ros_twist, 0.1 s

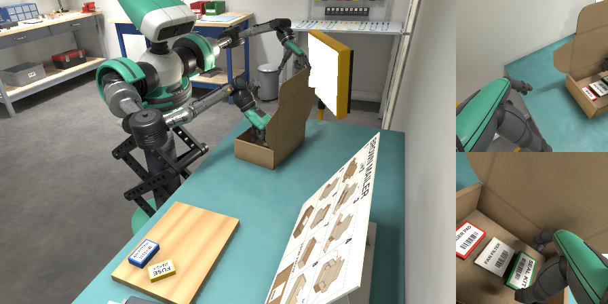R 539 -26 51, 2 1 -100, 100 -6 2, 81, tips 15 -1 124, 24 94 125, 7 94 125, -10 40 66, -22 39 58. L 486 311 186, -2 -43 -90, -100 7 -1, 96, tips 15 12 123, 24 -106 124, 6 -106 125, -10 -40 66, -21 -39 60. Base. Camera 972 -897 616, -48 70 -53, 84 54 -5

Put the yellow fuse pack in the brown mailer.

right_twist: {linear: {x: -0.005, y: -0.112, z: 0.156}, angular: {x: 0.01, y: -0.03, z: -0.16}}
right_gripper: {position: 0.081}
right_thumb: {thumb_x: 0.000, thumb_y: 0.000, thumb_z: 0.000}
right_index: {index_x: 0.000, index_y: 0.000, index_z: 0.000}
right_middle: {middle_x: 0.000, middle_y: 0.000, middle_z: 0.000}
right_ring: {ring_x: 0.000, ring_y: 0.000, ring_z: 0.000}
right_little: {little_x: 0.000, little_y: 0.000, little_z: 0.000}
left_twist: {linear: {x: 0.000, y: 0.000, z: 0.000}, angular: {x: 0.00, y: 0.00, z: 0.00}}
left_gripper: {position: 0.096}
left_thumb: {thumb_x: 0.000, thumb_y: 0.000, thumb_z: 0.000}
left_index: {index_x: 0.000, index_y: 0.000, index_z: 0.000}
left_middle: {middle_x: 0.000, middle_y: 0.000, middle_z: 0.000}
left_ring: {ring_x: 0.000, ring_y: 0.000, ring_z: 0.000}
left_little: {little_x: 0.000, little_y: 0.000, little_z: 0.000}
cmd_vel: {linear: {x: 0.000, y: 0.000}, angular: {z: 0.00}}
